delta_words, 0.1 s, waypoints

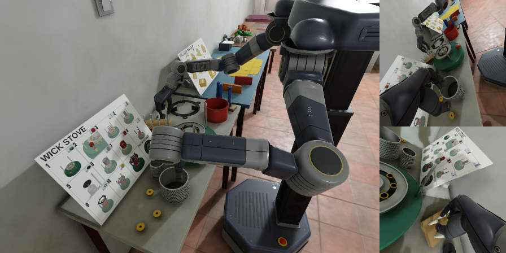R -151 589 922, 0 100 0, -80 0 -60, 9, tips 15 30 125, 15 64 125, 6 44 75, -10 40 66, -21 39 60. L -54 496 446, 0 100 0, 6 0 -100, 39, tips 15 -20 124, 23 -73 126, 6 -74 126, -10 -40 65, -21 -39 60. Base. Camera 700, -3 59 80, 100 4 0

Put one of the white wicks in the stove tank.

R down 28 away 1 tipnear 1 tipleft 1 open 1t500500499i500501500m500500499r500500501l500500499 L right 0 cw 1 open 1t500500500i500500500m500500500r500500500l500500500 B500499500
